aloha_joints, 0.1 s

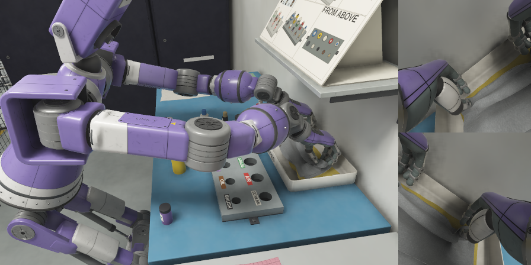R joints 112 19 -96 60 -133 47 -120, 741 -85 33, 16 0 -99, 99 2 16, 12, tips 13 40 123, 21 63 125, 4 72 125, -13 69 122. L joints 97 13 -60 53 33 -53 34, 756 76 34, 16 -1 -99, -98 10 -16, 16, tips 14 -33 123, 21 -61 126, 4 -68 125, -13 -65 122. Torso joints 358. Base. Camera 338 -757 597, 5 85 -52, 99 -11 -8
[1.702, 0.227, -1.044, 0.923, 0.575, -0.933, 0.586, 0.17, 0.014, -0.033, 0.123, 0.021, -0.061, 0.126, 0.004, -0.068, 0.125, -0.013, -0.065, 0.122, 1.960, 0.339, -1.667, 1.054, -2.315, 0.827, -2.100, 0.13, 0.013, 0.040, 0.123, 0.021, 0.063, 0.125, 0.004, 0.072, 0.125, -0.013, 0.069, 0.122, 0.358, 0.000, 0.000, 0.000]

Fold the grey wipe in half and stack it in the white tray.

[1.714, 0.240, -1.083, 0.936, 0.596, -0.928, 0.611, 0.38, 0.016, -0.020, 0.125, 0.021, -0.072, 0.125, 0.004, -0.071, 0.126, -0.012, -0.072, 0.122, 1.961, 0.342, -1.668, 1.064, -2.320, 0.831, -2.093, 0.43, 0.017, 0.017, 0.124, 0.021, 0.074, 0.125, 0.004, 0.071, 0.125, -0.013, 0.071, 0.122, 0.358, 0.000, 0.000, 0.000]
